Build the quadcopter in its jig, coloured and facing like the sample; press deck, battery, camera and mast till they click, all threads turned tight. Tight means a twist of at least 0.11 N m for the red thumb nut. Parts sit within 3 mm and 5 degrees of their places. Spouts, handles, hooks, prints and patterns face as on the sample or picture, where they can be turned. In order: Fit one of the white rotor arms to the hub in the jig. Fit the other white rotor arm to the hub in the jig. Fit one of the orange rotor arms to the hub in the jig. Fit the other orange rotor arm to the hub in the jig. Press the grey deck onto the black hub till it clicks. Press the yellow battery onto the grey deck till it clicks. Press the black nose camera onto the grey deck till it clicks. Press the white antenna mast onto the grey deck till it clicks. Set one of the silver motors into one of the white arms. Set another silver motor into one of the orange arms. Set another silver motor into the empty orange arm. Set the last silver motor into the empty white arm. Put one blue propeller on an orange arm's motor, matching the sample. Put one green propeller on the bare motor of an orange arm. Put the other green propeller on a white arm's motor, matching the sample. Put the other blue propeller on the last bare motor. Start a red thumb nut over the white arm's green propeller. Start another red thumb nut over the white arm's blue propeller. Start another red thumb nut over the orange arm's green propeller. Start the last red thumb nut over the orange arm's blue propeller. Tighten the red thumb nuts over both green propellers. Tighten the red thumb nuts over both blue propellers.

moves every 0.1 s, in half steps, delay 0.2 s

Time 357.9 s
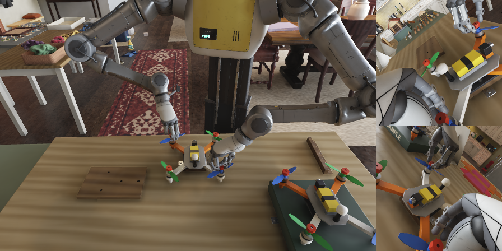C537 R475663445499600499544500410031t515527634i526574636m506574635r489543569e388575478 L524663397501600499600499496013t516465634i525437635m507435635r489456567e634595396

R498496504502406499500 L501498502503594498500t501485496i499506498m500506498r500499497
R498498501502410499500 L502498499502590496500t501484496r500499497e341364402
R497498500502412499500 L502498496500586497500t501484495m499506498
R500496500503408500500 L502496503502592499500t501486496r500499498
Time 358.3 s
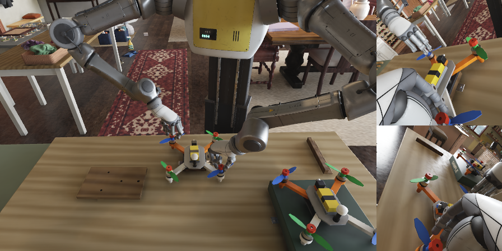C537 R475663445500600499595500468031t515527634i526574636m506574635r489544571e386556461 L524663396500600499566499425013t516465634i526436635m507434635r489456563e605558362

R504496499504400502500e563458378 L502498506503604498500t500489497i499506498m500506498
R506496498503394500500 L502498506502610496500t500491497i499505498m500505498r499499499
R502498499501392502500e571490406 L501498504500610497500t500492497m500504498r499499499e391508501
R501498502501392502500e565516430 L501498504500608497500t500492498i499504499
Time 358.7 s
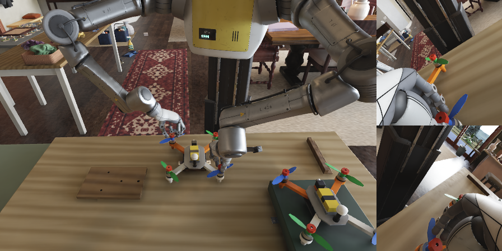C537 R475663445501600499592499540031t515527634i526574636m506574635r489544571e398548438 L524663396499600499499499400014t516465634i526436635m507434635r489455561e585556359

R500500503502392503500e560534446 L499498506500608497500t500490498
R500500500502408503500 L499498506499594498500t501485496i499507498m500507497
R503498500501428504500 L501498504499576498500t501485495
R504498499500456503500 L502498503499548498500t500488497i498507498m500506498
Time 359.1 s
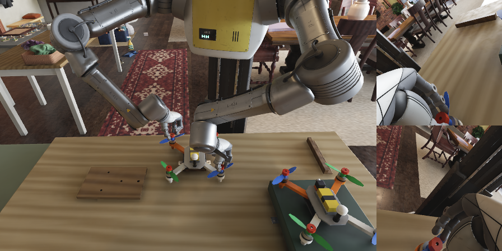C537 R474663445501600500539500592031t515527634i526574636m506574635r489544571e410551425 L524663396499600500430500428014t516465634i526435635m506434635r488454560e565555360

R504498499501482502500 Lt500491497i498505498m500505498
Lt500492497
Lt500493498i499504499m500504498
Lt500492498
